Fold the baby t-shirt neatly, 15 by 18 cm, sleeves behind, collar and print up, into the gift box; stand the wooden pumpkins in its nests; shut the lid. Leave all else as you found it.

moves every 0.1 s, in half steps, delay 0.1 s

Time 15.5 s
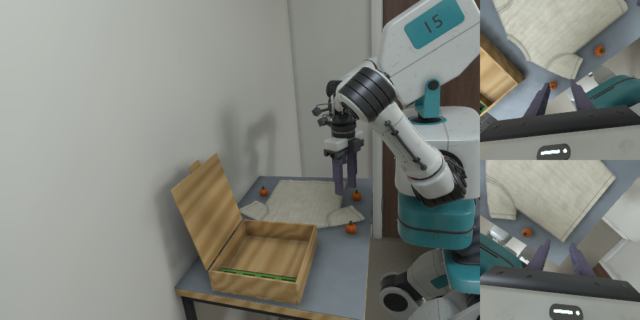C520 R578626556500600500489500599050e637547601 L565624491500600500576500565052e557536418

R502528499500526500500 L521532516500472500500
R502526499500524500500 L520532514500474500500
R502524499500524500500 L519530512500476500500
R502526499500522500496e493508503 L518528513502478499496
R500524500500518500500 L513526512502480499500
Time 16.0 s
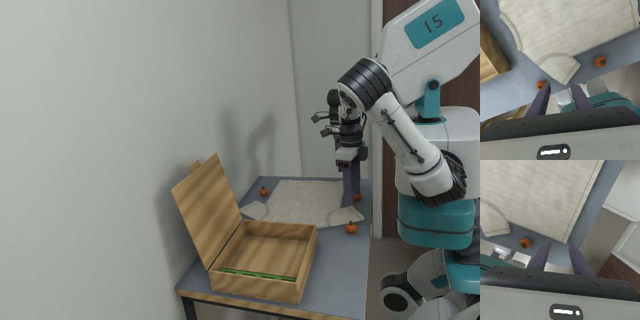C520 R578634556500600500514500599043e635547601 L571633495500600500557501582045e559533428

R500522500500516500500 L510526509500482500500
R500520500500514500500 L508524505500484500500
R500520500500512500500 L507520506500488500500e496502517
R499518498500510500500 L504518505500490500500
R500516500500508500497e493512509 L501518504502492499497
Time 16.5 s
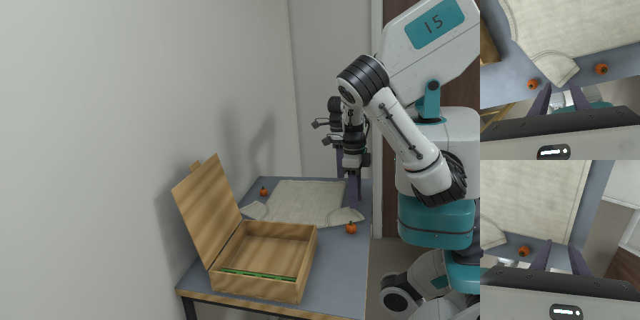C520 R578640556500600500528500596043e633549601 L573639497500600500544500590045e560532435

R500516500500508500500 L501516504502492499500
R500514500500508500500 L501514502500492500500
R500514500500506500500 L501514502500494500500
R500514500498504501500e496514508 L501514502500496500500
R500512500500504500500e497514510 L501512502
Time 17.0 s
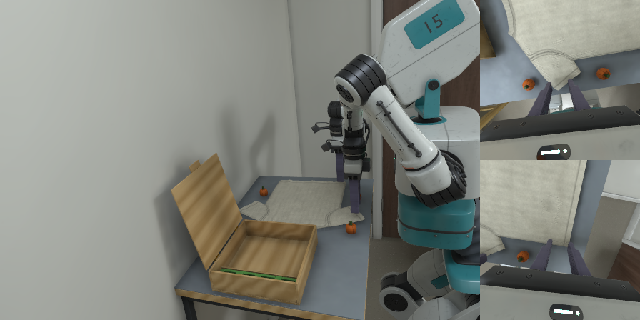C520 R578644556500600500534500594040e631551602 L574644498500600500537500593042e560532438

R500510500e495506504 L500510500500498500500
hold
R500502500
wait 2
R500500500
R500506500 L500506500
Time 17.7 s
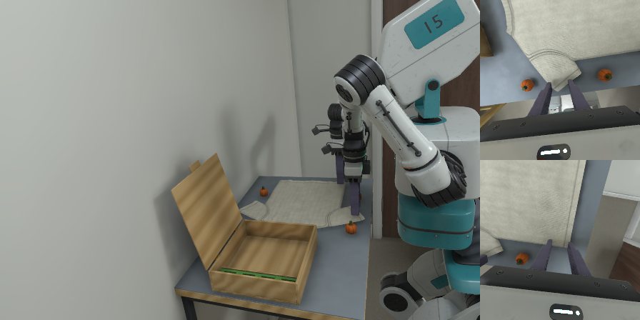C520 R578646556500600500536500593040e630552603 L574645498500600500536500593042e560532440

R501512497499502503500 L500514500
R501514497 L500516500
R499514498 L499514498
R499516496 L497514499
R499514498 L500514500
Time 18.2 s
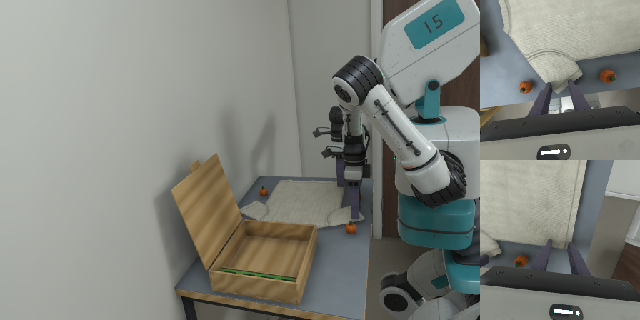C520 R578649555499600500537501593040e629553604 L574649498500600500536500593042e560533442

R500510500 L500510500
R500508500 L500506500
R499506498 L500504500
R500504500 L500504500
R500506500 L500506500
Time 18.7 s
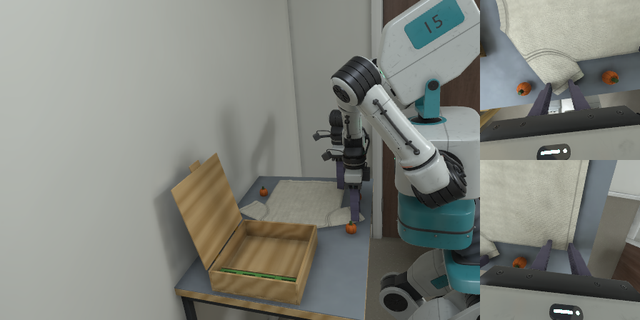C520 R578651555499600500537500593040e628554604 L574651498500600500536500593042e559533444

hold
hold
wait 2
R499506498499500498495 L499504498498500501493
hold
R500506496498500501490 L500504500500500500490
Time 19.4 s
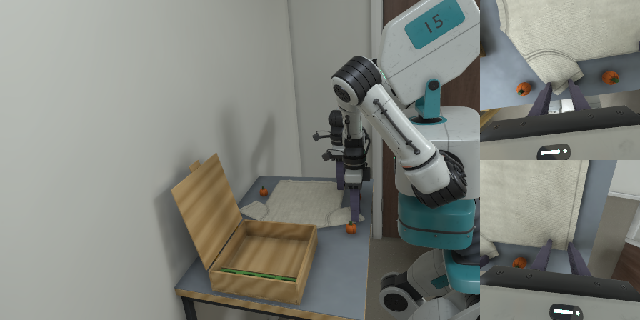C520 R578651555500600500537500593040e627554603 L574651498500600500536500593042e560533444

R500506496
R500504496499500498495 L499506498498500501490
R499506496
R499506496498500501494 L499504498497500499495
R498506494
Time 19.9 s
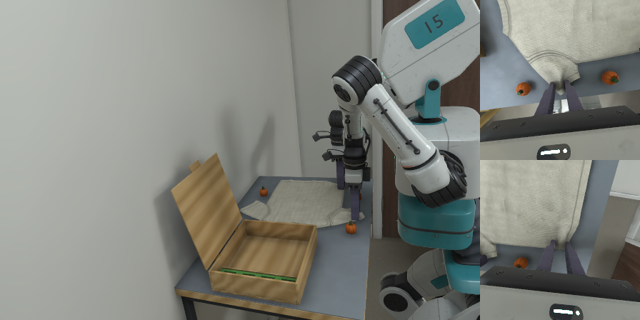C520 R578651554500600500537500593020e626554603 L574651498500600500536500593021e560533444

R499506496500500500495 L499506498500500500494
R499506496
R499504496497500499495 L499504496498500501495
R499506496
R500506496500500500496 L499506498498500501497
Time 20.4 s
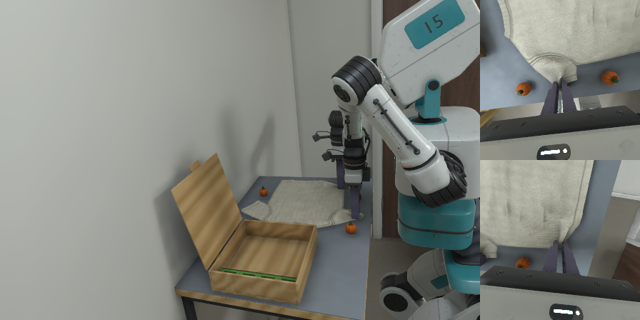C520 R577651553499600500537500593011e626554602 L574651498500600500536500593010e560533444

R500506494
R498506494
R499506496
R499506496
hold
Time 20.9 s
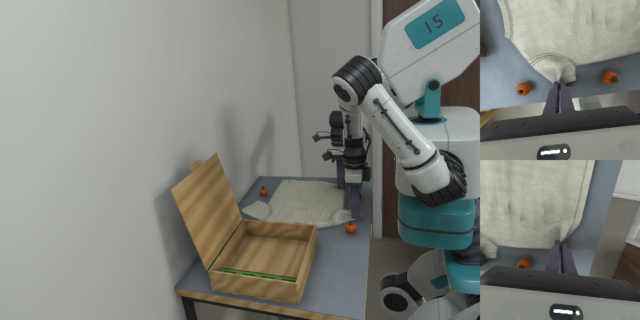C520 R577651552499600501537500593006e625553602 L574651498499600500536500593005e560533444

hold
hold
hold
R500504500
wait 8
R500500500497498497500 L499498498499500498500
R500494500496498495500 L497488497
R498490501498498494500 L494482500
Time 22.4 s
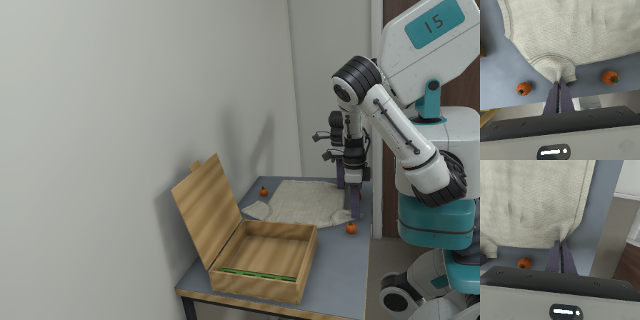C520 R577651552500600500536500593006e625554602 L574651498500600500536500593005e560533444

R496488501498498494500 L494480502
R496490501498500494500 L493480503
R496490501498500494500 L489478504
R496488501498500494500 L487476505
R495488504497500493500 L487476505499500498500
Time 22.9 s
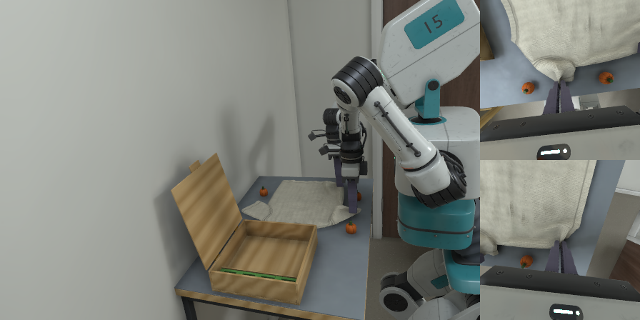C520 R576648552505600497535501594006e624554602 L571645498500600500536500593005e559533439

R493490505497500493500 L483476506499500496500
R491492503497500491500 L479476508499500496500
R489490506497500491500 L479478508496500495500
R489490506497500491500 L478478510496500495500
R489494506496500489500 L476480511498500494500
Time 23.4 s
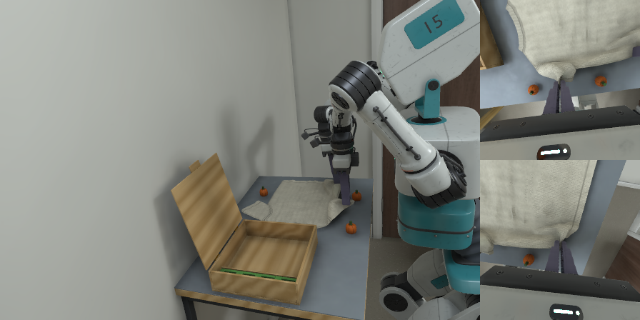C520 R574645553513599494535501594006e621555602 L567639500504600498536500593005e556535436

R489494504496500489500 L476484509498500494500
R489494504497500491500 L473488508498500494500
R489494506497500491500 L474488510499500496500
R491496505496500489500 L474488510499500496500
R489496504496500489500 L474490510498500494500
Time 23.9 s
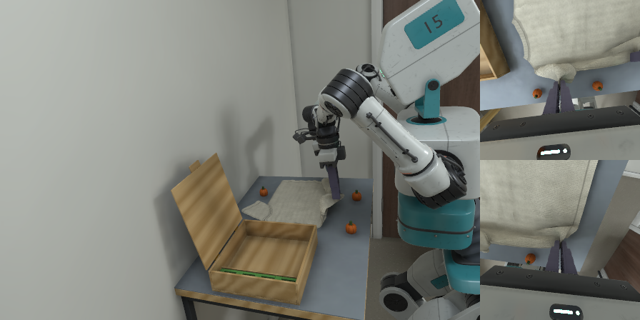C520 R571643555523597490536501593005e616558600 L560634503509600496536500593005e552538436

R487496505496500489500 L472490510497500493500
R489498506496500489500 L470492511498500494500
R489498506496500489500 L470494511498500494500
R488498507498500488500 L470494511497500493500
R485498506497500486500 L468496512497500493500
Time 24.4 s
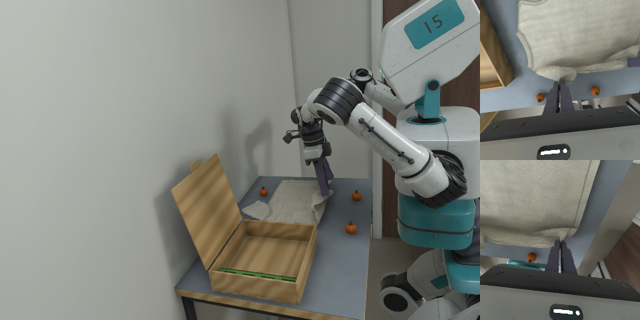C520 R568642556534593486536501593005e610561598 L552631506515599494536500593005e548542438

R487500505496500489500 L468498512498500494500
R493500503 L481500507499500496500
R498500501499500498500 L494500502
hold
hold
